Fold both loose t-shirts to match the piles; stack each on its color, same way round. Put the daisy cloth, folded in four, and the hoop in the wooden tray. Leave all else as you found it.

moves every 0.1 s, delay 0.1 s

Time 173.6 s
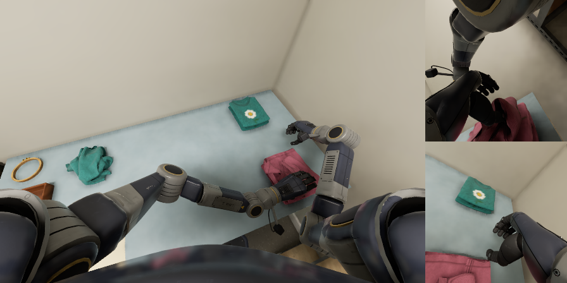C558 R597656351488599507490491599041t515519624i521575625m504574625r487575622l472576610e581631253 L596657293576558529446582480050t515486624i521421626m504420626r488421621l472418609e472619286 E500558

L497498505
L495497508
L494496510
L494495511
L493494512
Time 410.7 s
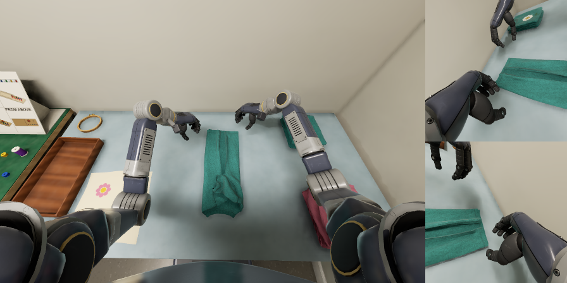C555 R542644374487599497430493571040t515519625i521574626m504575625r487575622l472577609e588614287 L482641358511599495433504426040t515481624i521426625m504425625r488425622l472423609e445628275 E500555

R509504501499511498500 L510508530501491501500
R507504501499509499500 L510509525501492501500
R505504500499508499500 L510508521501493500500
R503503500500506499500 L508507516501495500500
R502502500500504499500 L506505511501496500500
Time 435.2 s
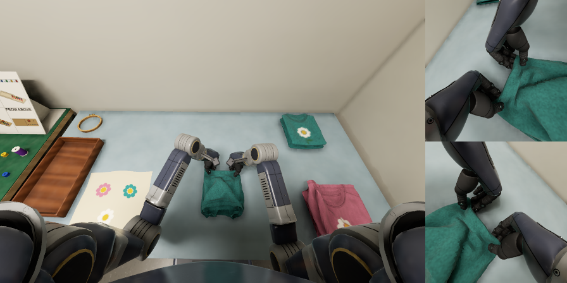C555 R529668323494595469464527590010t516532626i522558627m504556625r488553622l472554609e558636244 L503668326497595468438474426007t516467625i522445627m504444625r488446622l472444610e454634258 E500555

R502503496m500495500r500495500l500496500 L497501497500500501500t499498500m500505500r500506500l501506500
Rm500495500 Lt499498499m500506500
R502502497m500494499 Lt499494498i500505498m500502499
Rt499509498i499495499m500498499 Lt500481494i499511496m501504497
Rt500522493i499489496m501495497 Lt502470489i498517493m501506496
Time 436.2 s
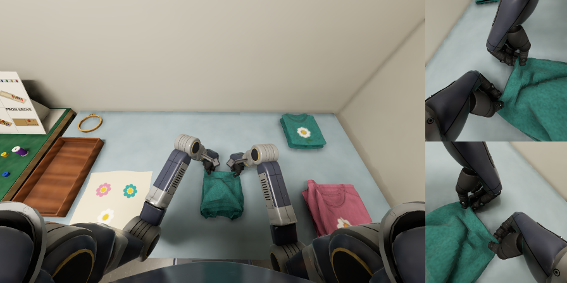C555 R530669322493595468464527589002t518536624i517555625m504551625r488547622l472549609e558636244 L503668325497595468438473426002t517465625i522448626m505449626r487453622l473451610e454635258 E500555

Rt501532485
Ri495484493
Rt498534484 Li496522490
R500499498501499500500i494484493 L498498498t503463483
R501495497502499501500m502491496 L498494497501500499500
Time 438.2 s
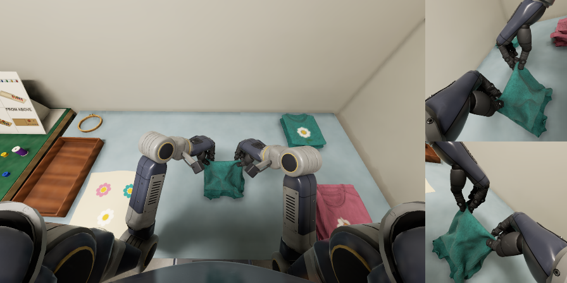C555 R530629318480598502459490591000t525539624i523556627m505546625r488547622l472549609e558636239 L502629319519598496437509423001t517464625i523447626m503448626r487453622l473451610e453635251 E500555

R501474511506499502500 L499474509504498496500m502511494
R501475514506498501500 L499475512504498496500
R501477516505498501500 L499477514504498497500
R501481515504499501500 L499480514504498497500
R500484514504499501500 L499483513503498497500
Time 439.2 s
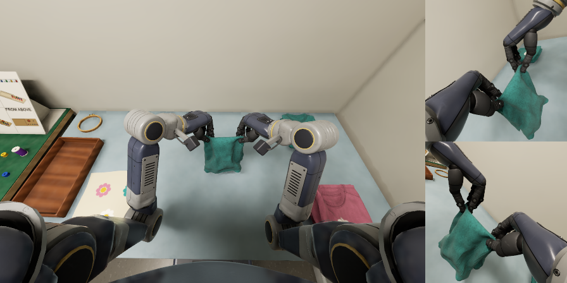C555 R531611330476596515457476587000t525539624i523556627m507546625r488547622l472549609e557634261 L502611331528596509443524421001t517464625i523447627m504448626r487453622l473451610e454632267 E500555

hold
hold
hold
R500497499 L499498499
R500491499e501491501 L499491498e499492499
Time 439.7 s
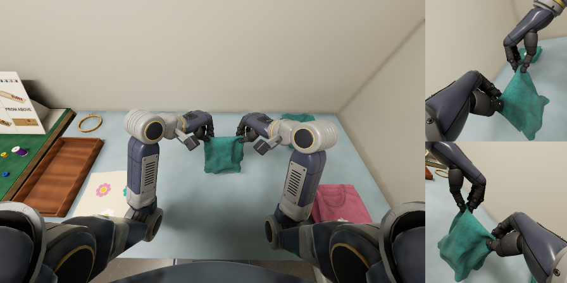C555 R531611330476596515457476587000t525539624i523556627m507546625r488547622l472549609e557634261 L502611331528596509443524421001t517464625i523447627m504448626r487453622l473451610e454632267 E500555

R500483499e501483500 L500483499e499483499
R500477499e500478502 L500477499e500478501
R500476498e500478504 L500476498e500478503
R500478499e500479502 L500478498e500479501
R500485499e500482496 L499484499e499482495
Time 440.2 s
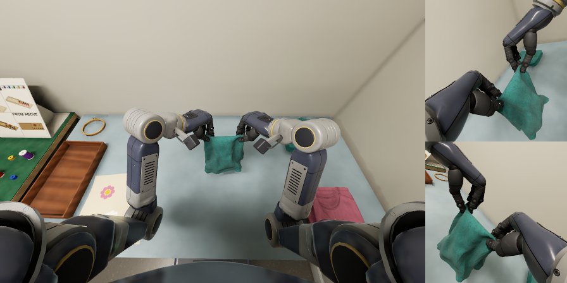C555 R530610330476596515457475587000t525539624i523556627m507546625r488547622l472549609e557635263 L502610331528596509443524421001t517464625i523447627m504448626r487453622l473451610e454633268 E500555

Rt494526488i496481492m498493496
Rt493520492i496484494m498495497
Rt494523490i498482493m499494497
Rt495526488i500480492m501493496
Rt496529486i499478491
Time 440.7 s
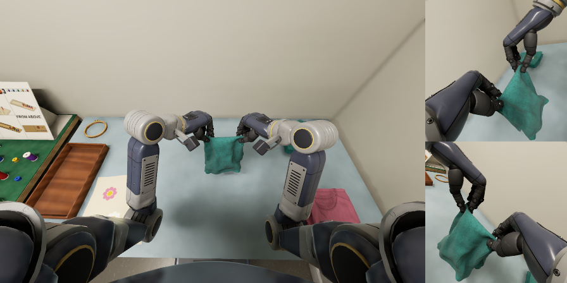C555 R530611330476596515456476587000t524539624i522556627m504546625r488547622l472549609e557634261 L502611331528596509443524421001t517463625i523446627m504448626r487453622l473451610e454632267 E500555

R501498499t496532484i497477490m501492495
hold
hold
hold
hold
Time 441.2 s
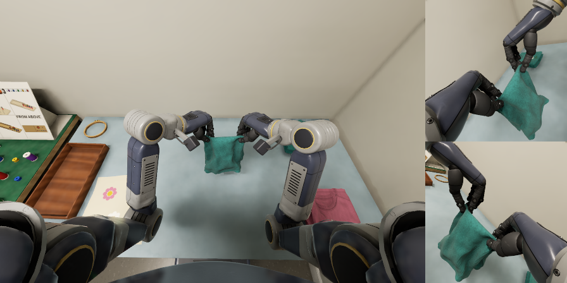C555 R530611330476596515456476587000t524539624i520556627m505546625r488547622l472549609e557634261 L502611331528596509443524421001t517463625i523446627m504448626r487453622l473451610e454632267 E500555

hold
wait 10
B501499497
B507494487
B515486470
B522479454
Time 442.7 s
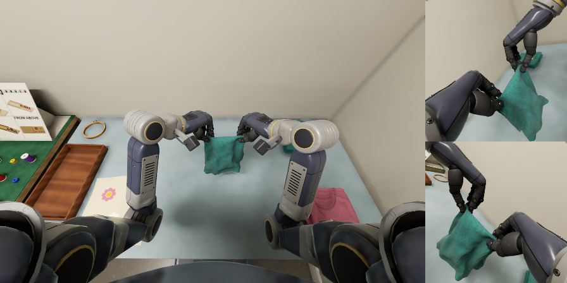C555 R531611331477596515456475587000t524539624i520556627m505546625r488547622l472549609e558634262 L502611331529595509443524421001t517463625i523446627m504448626r487453622l473451610e455632268 E500555

B527473442
B530469436
B531469435
B529472439
B524476448
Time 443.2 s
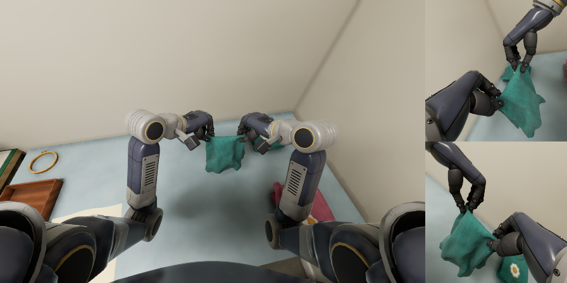C555 R531611330476596515457476587000t524539624i520556627m505546625r488547622l472549609e557634261 L502611330528596508443524421001t518463625i523446627m504448626r487453622l473451610e454632266 E500555

B517483462
B510491479
hold
Rt496529486i500478491m500492496
Rt496530485
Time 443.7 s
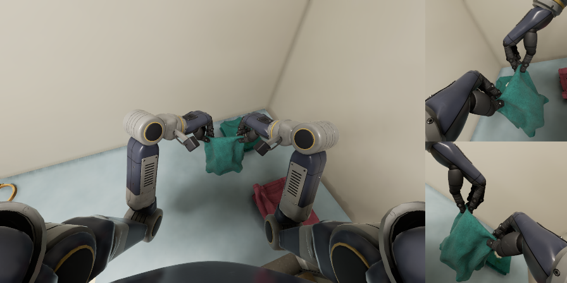C555 R530611330476596515457475587000t523539624i520556627m505546625r488547622l472549609e556634260 L501611330528596509443524421001t518463625i523446627m504448626r487453622l473451610e453632266 E500555

Rt497532484i500477490m501492495
R503501501500500500500 L502500501
hold
Rt494528487i497478491m502494497
Rt493525489i496479492
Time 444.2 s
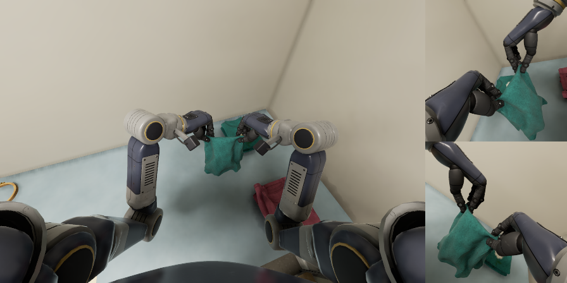C555 R530611330476596515456476587000t526541624i524557627m503543623r488547622l472549609e557634261 L502611331528596509443524421001t518463625i523446627m504448626r487453622l473451610e454632267 E500555

Rt492516494i498483494m500500501
R500499499t493514494
R500500499t492514495i498484495m500501500
hold
hold
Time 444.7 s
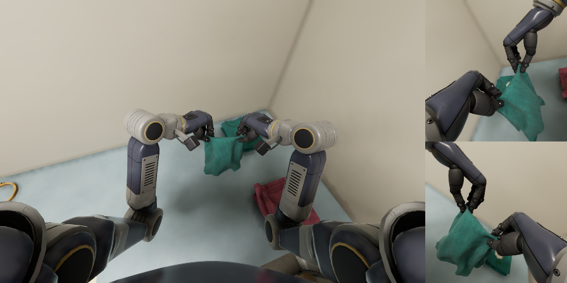C555 R530611330476596515456476587000t524540624i523558628m504543624r488547622l472549609e557634261 L502611331528596509443524421001t518463625i523446627m504448626r487453622l473451610e454632267 E500555

R500499499m500499500
Rt493516494
hold
hold
hold
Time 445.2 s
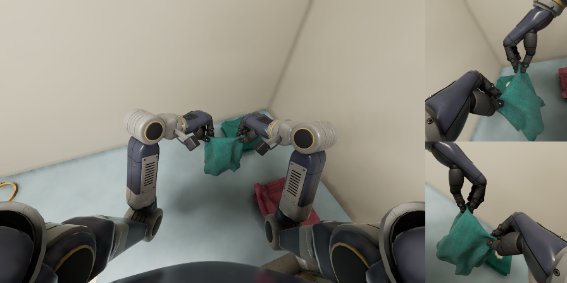C555 R530611330476596515456476587000t524540625i523557627m504543624r488547622l472549609e557634261 L502611331528596509443524421001t518463625i523446627m504448626r487453622l473451610e454632267 E500555

hold
hold
hold
hold
hold
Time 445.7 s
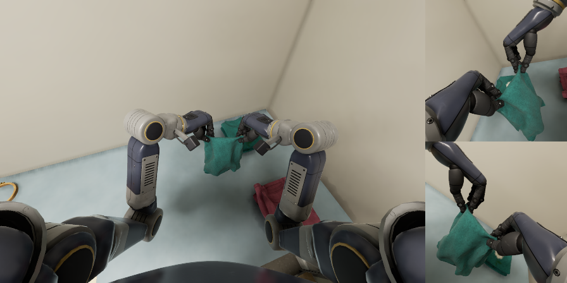C555 R530611330476596515456476587000t524540625i523557627m504543624r488547622l472549609e557634261 L502611331528596509443524421001t518463625i523446627m504448626r487453622l473451610e454632267 E500555

hold
hold
hold
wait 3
R502499502501500500500 L502499502501500501500
R505499505502500500500 L505499505502499502500
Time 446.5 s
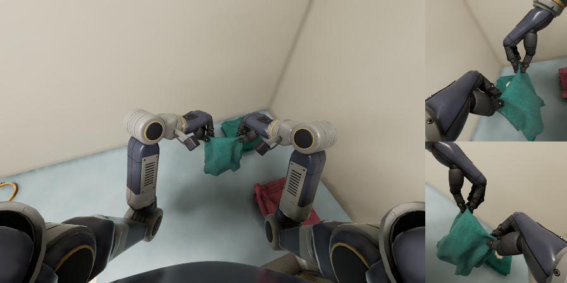C555 R530611330476596515456476587000t524540625i523557627m504543624r488547622l472549609e557634261 L502611331528596509443524421001t518463625i523446627m504448626r487453622l473451610e454632267 E500555

R508499509503499500500t493517493i497484494 L508499508503499502500
R509499511503499500500t493516494 L509499510504499502500
R511499514504499500500 L510500513504498503500
R512500517505499501500 L512499515505497504500
R513500520506499501500t495518493i500482494m500499499 L514499518506497505500
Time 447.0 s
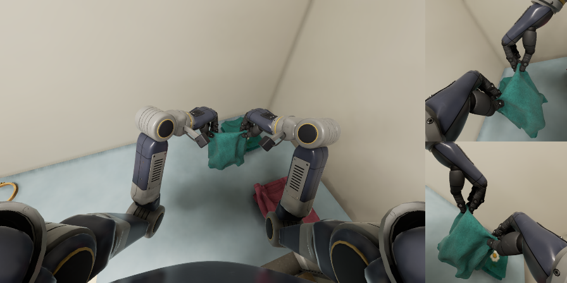C555 R534611336476595520455471585000t523540624i520557627m504543624r488547622l472549609e558633263 L506611336524596514444526421001t518463625i523446627m504448626r487453622l473451610e455631270 E500555

R514499522506499500500t495521491i500480493m501498499 L515499520507497506500
R514499524506498500500t495524489i499478492m501497498 L515499521507497506500
R514499525507498501500t493517493i497483494m500499499 L515499521507497506500
R513499525507499501500t493516494i493485495 L514500522507497505500
R513500524507499500500t494518493 L514499522508497505500
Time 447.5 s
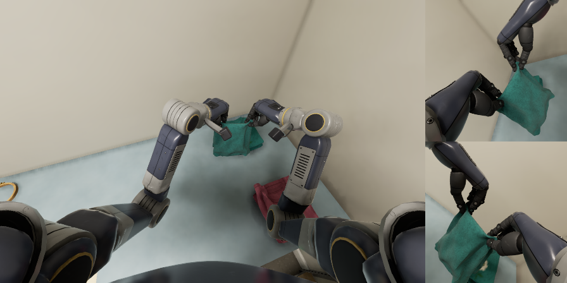C555 R541611349474592529453462579000t523540625i529555627m505543623r488547622l472549609e559632267 L513611348512596526446528421001t518463625i523446627m504448626r487453622l473451610e459628277 E500555

R512500524507498500500t496521491i495482493m500499499 L512499522508497506500
R511499525507498500500t497523490i496480492m501498499 L512499521507497506500
R510499526507499500500t498526488i497478491m501497498 L511500522507497506500
R510499526507499501500t498528486i499475490m501496498 L510500522508497505500
R509500525508499501500t498531484i498474489m500495497 L509500521509497504500
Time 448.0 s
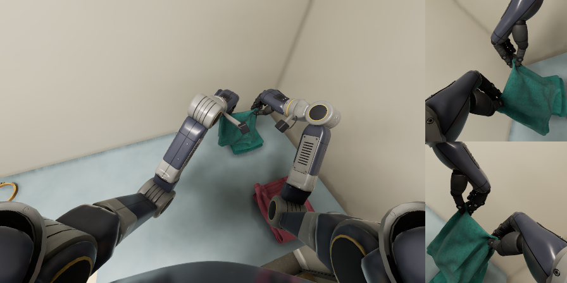C555 R548611364472588539451452573000t522541624i521557627m505543623r488547622l472549609e561630272 L520611361500592538446532422001t518463625i523446627m504448626r487453622l473451610e463624283 E500555

R508500525509498501500 L508500521510498502500
R508500525510498501500 L507502521510498501500
R507501526510498501500 L507502522510498501500
R506502526510498501500 L507502522511497501500
R506503527511498501500 L505503522511497500500
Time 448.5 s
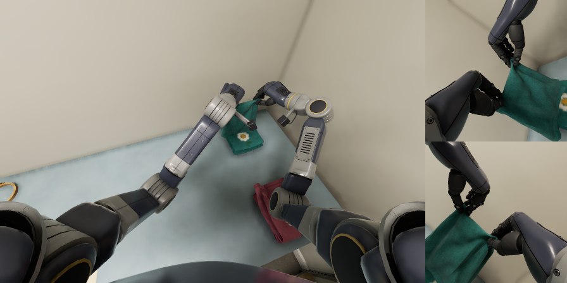C555 R552611380469580552449440562000t523542624i522558628m506543623r488547622l472549609e562627278 L525611374493584553448543426001t517463625i523446627m504448626r487453622l473451610e465622285 E500555

R505503526511499502500 L504504521510498500500
R504503525510499502500 L504503521510498501500
R503502523509499501500 L503503519509498501500
R502502521508499501500 L502503516508498501500
R501502518507499501500 L501502514507498500500
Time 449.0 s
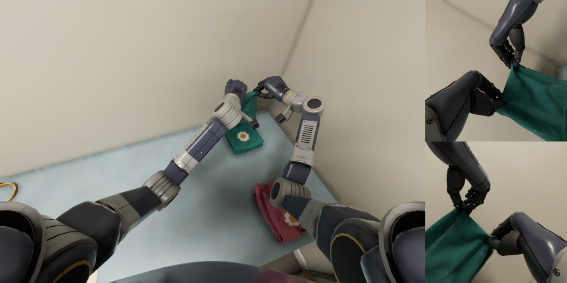C555 R555613395464568564449428548000t523542624i522558628m506543623r488547622l472549609e563624284 L528613386489573567451554432001t517463625i523446627m504448627r487453622l473451610e466620287 E500555

R501501515506499500500 L500502512506499500500
R500501511505499500500 L499502509505499500500
R500501507504500500500t496527487i497475490 L499501506504499500500
R500499503t497530484i497473489
R499498500501500500500t496527487i497475490
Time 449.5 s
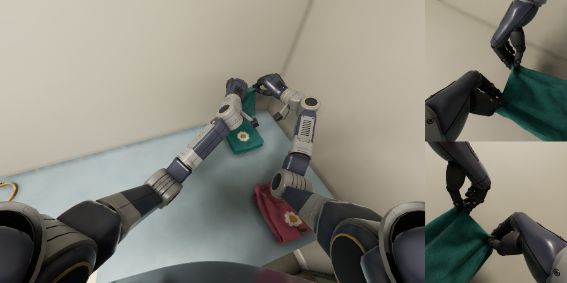C555 R555614403462561570449423539000t523542624i523558628m506543623r488547622l472549609e564620289 L529614393487566574452561437001t517463625i523446627m504448627r487453622l473451610e468619287 E500555

R499499499t495520491i496479492m499498499
Rt494515494i498482494m499500500 L498500499
Rt495518492i499480493m499499500
Rt496522490i499478492
Rt497525488i499477491m500498499
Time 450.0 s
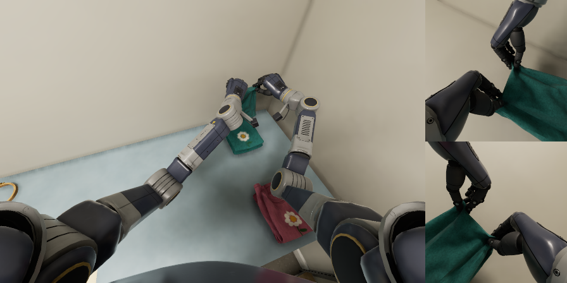C555 R555614403462560570449423539000t522542624i520558628m505541622r488547622l472549609e564620289 L529614394487566574452561437001t517463625i523446627m504448627r487453622l473451610e468619288 E500555

Rt497528486i498475490
Rt496527487
Rt498527486i498475490
Rt499530484i499473489m501497498
hold
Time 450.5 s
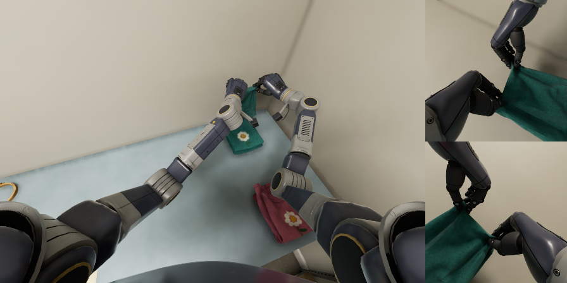C555 R555614403462560570449423539000t521542624i520558628m504541622r488547622l472549609e564620289 L529614394487566574452561437001t517463625i523446627m504448627r487453622l473451610e468619288 E500555

hold
hold
hold
hold
hold
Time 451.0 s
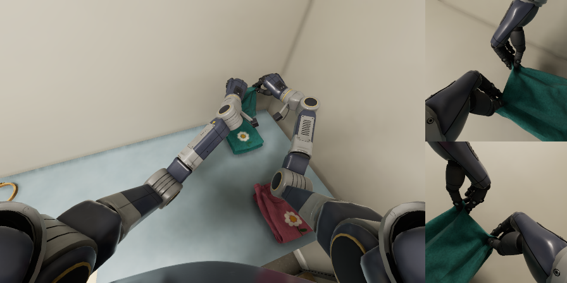C555 R555614403462560570449423539000t523542624i523558628m504540621r488547622l472549609e564620289 L529614394487566574452561437001t517463625i523446627m504448627r487453622l473451610e468619288 E500555

hold
hold
R498500502 L497500502
R497501506501500500500 L496501506501500500500
R495502509502500501500t497527487i496475490m500499500 L494502509502500501500
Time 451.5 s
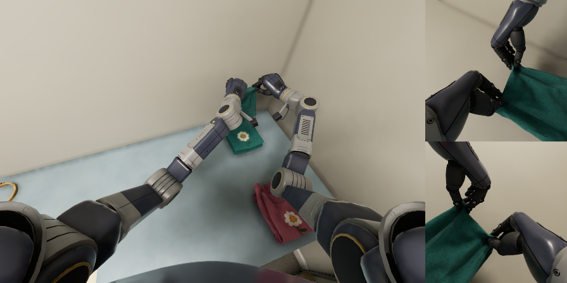C555 R555615404462560570449423539000t523542624i523558628m504540621r488547622l472549609e564620290 L528614395487566574452561437001t517463625i523446627m504448627r487453622l473451610e468619288 E500555

R494503511t497528485i496474489 L494503511
R494505512502500501500t496522490i497478492m500501500 L494505513502500501500
R495507513t495516493i498481493m500502501 L493507513503500500500
R495509512503500500500t494513495i495483494m500503501 L493509512503500501500
R495510511504500500500 L494511512503500501500
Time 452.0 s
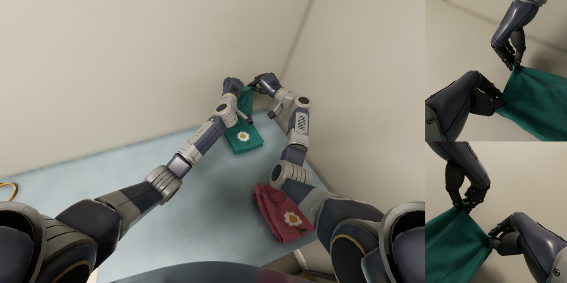C555 R552618411461557572451421536000t521542624i526557628m504542623r488547622l472549609e563616294 L526618401486563576451563439001t517463625i523446627m504447627r487453622l473451610e467618290 E500555

R496513508503500501500t497517493i495481493m500499500 L495514509503500501500
R497516506502500501500t498520491i497479492m500498499 L496516505503500501500
R498520503t498523490i498477492 L497521502
R499523500501501500500t499526487i499475490m501497498 L498524500
R500523498500501500500t500528485i499473489 L499523499
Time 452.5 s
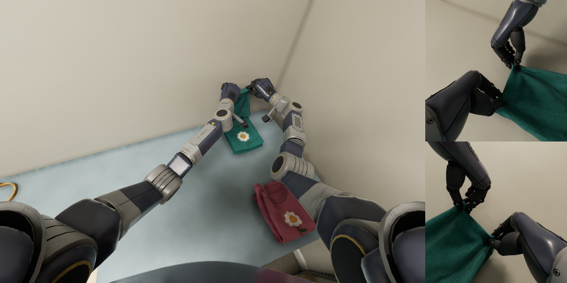C555 R551627416460554574452419533000t520543624i520559628m504542623r488547622l472549609e563612298 L524627406485560579450564442001t517463625i523446627m504447627r487453622l473451610e468617290 E500555

R501519496499500499500t500529485m501496498 L500520496499500499500
R504514489497500499500 L502516488497500499500
R506511480496500498500t498529484 L505512480496500499500
R507510476495500498500i496473489 L506510476495500498500
R507510476494500498500 L506510476495500498500
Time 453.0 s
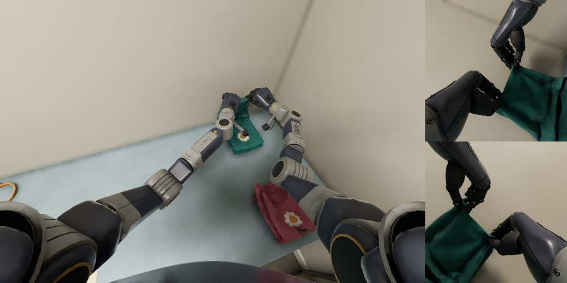C555 R553637410461558572450421536000t522543624i523558628m506542623r488547622l472549609e564614295 L526637400486563576451562439001t517463625i523446627m504447627r487453622l473451610e468620287 E500555

R507511478494500498500 L506511479494500498500
R506512480494500498500 L506512481494500498500
R506512481494500498500 L505513481494500498500
R506513481494500498500 L505513481494500498500
R506513480494500498500 L505513481494500498500
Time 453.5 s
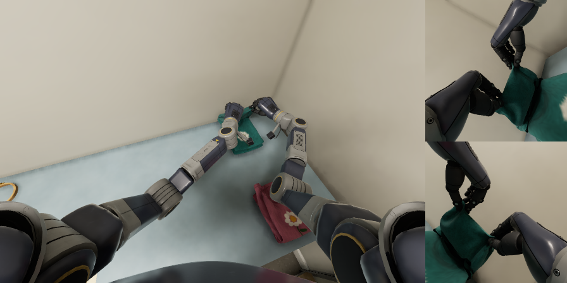C555 R557644399464567565448428545000t522542624i523558628m506542623r488547622l472549609e563622286 L530644390489572569453557432001t517463625i523446627m504447627r487453622l473451610e468624281 E500555

R506513480493500497500 L505513481494500497500
R506513481493500497500 L505513481493500497500
R505513482493500498500 L505514481493500498500
R505514481493500498500 L506514481493500498500
R506514481493500497500 L505514481493500498500
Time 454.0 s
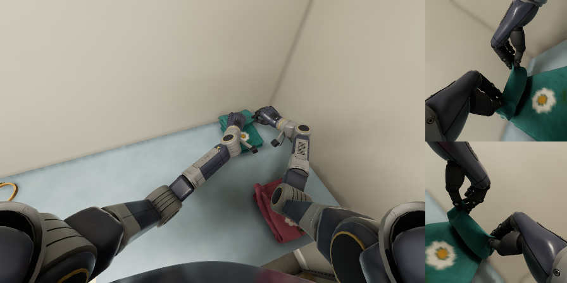C555 R560652389467575557445436553000t522542624i523557628m506542623r488547622l472549609e564626279 L534652380492580559456550426001t517463625i523446627m504448627r487453622l473451610e468626277 E500555

R506513482493500497500 L505513482494500497500
R505513482493500497500 L505513483494500497500
R505512483494500498500 L504512484494500498500
R505511485495500498500t498530484 L504511485494500498500
R504510487495500498500 L504510486495500498500
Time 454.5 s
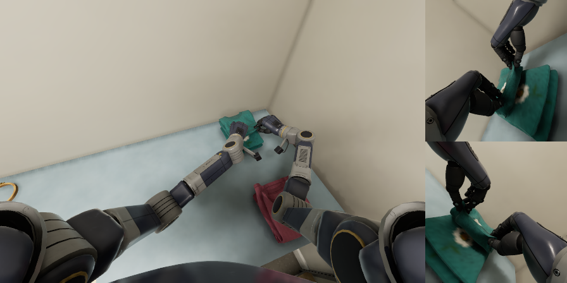C555 R564660380470583547442445560000t522542624i523557628m506542623r488547622l472549609e564629274 L537660370496587549458543420001t517463625i523446627m504448627r487453622l473451610e468628273 E500555

R503508488495500498500 L503509488495500499500
R503507489496500498500 L502507490496500499500
R502506491497500499500 L501506491497500499500
R502505493497500499500 L501505492497501499500
R501503494 L501503493
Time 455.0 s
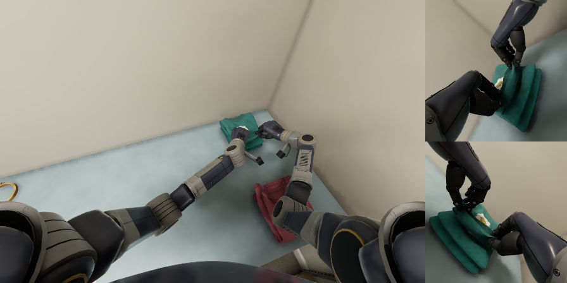C555 R566665375473587541440451564000t522542624i523557628m506542623r488547622l472549609e564630271 L539665365498590543459538417001t517463625i523446627m504448626r487453622l473451610e468629272 E500555

R500501496 L500501496499500499500
R500500498499500500500 L499500498
hold
hold
R500500498501500500500 L499501498
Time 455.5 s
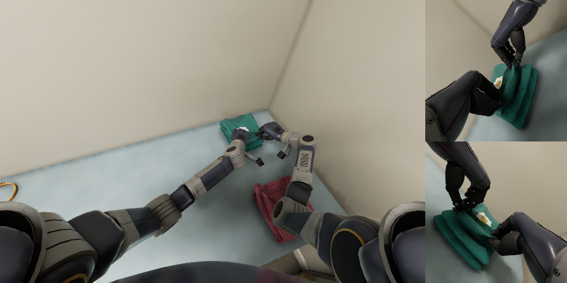C555 R566666373473588539440453565000t522542624i523557628m506541623r488547622l472549609e564631270 L540666364499591541459537417001t517463625i523446627m504448626r487453622l473451610e467629271 E500555

R500502497 L500502496501500500500
R501503495502500500500 L501503495502500501500
R501503495 L501504494
R501503495502500500500 L500504495501500501500
R500503496t497527486i496476490m499497498 L499503496501500500500
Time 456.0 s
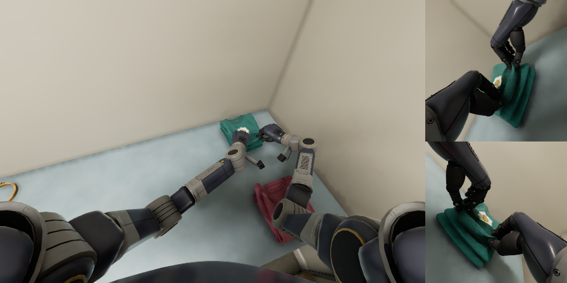C555 R567667372473587541440451563000t522542624i523557628m506541623r488547622l472549609e564631269 L540667362498590543459539417001t517463625i523446627m504448626r487453622l473451610e468629270 E500555

R500502497t497529485i496475489 L499502497501500500500
Rt497527486i496476490
R499499499500500501500t496519492i496480493m500501501
Rt496513495i497483494m500503502
Rt497516493i497481493
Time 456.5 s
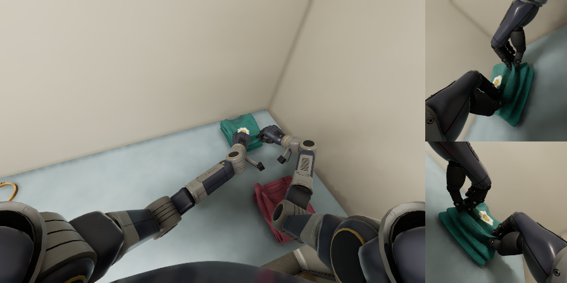C555 R567668371472586542441450563000t521542624i523557628m505540622r488547622l472549609e564631268 L541668362498590545459540418001t517463625i523446627m504448626r487453622l473451610e467629270 E500555

Rt496514494i497484494
Rt497518493i498482494
R500499499500500499500t497513495i499488496m499507502r499504500l499503500 Lt501472487i497519492m501507495r500496500l499497500
R501498499499500499500t496497499i500501499m499518504r499514502l498512501 L499499498499500500500t499493496i498502498m500493499r499487501l497487501
R501498499498500499500t496483500i500513499m499529504r500522501l500523501 L498498497497500499500t498513500i501486499m500484499r499478500l499478501
R502497499497500499500t496480500i500516498m500530504r500521499l501518500 L498497497497500499500t498519500i503483498m500480500r500477501l501478499
